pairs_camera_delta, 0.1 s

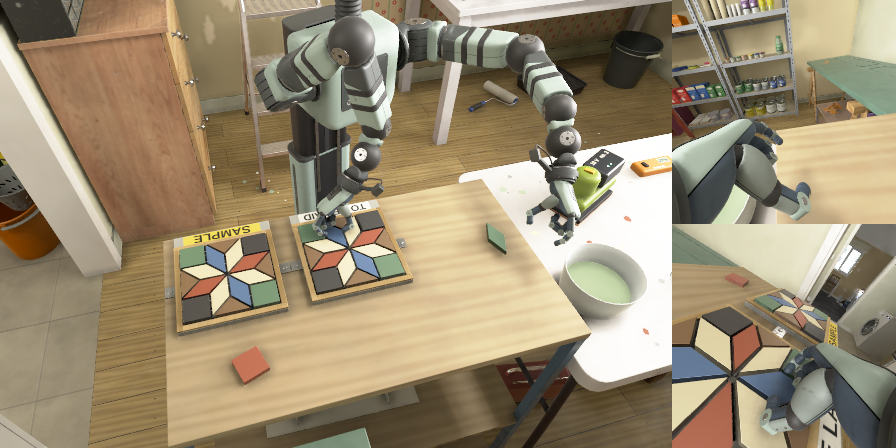R -3 26 1131, 11 90 43, -97 20 -17, 22, tips 13 15 91, 14 62 92, 5 37 56, -8 35 49. L 444 19 1011, -52 78 33, -55 -61 57, 40, tips 13 -3 97, 12 -76 99, 5 -37 62, -8 -34 55. Base. Camera 874, -1 -68 -73

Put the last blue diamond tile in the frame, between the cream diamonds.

R: position x=+0 y=+0 z=+0 grip=+5 thumb thumb_x=+0 thumb_y=-3 thumb_z=+0 index index_x=+0 index_y=+4 index_z=+0 middle middle_x=+0 middle_y=+0 middle_z=+4 ring ring_x=+0 ring_y=-1 ring_z=+4 | L: position x=+0 y=+0 z=+0 thumb thumb_x=+0 thumb_y=+0 thumb_z=-1 index index_x=+1 index_y=-1 index_z=+0 middle middle_x=+0 middle_y=+0 middle_z=+0 ring ring_x=+0 ring_y=+0 ring_z=+0 | base forward=+0 left=+0 turn_left=+0.0
